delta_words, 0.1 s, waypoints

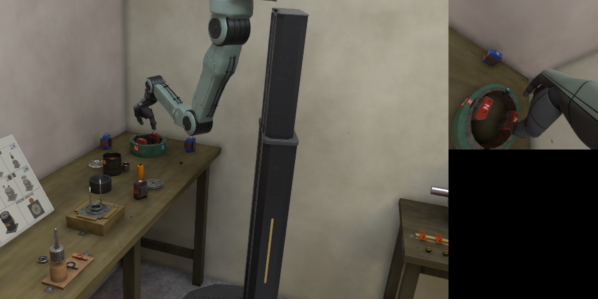R -325 697 2102, 21 95 22, -73 1 68, 48, tips 19 10 148, 20 102 150, 8 53 89, -13 49 79. Base. Camera 828, 2 36 93, 100 -6 0

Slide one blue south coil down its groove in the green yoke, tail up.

R left 48 up 6 near 17 tipnear 10 cw 17 tipleft 13 open 1t500500500i500500500m500500500r500500500 B500500500
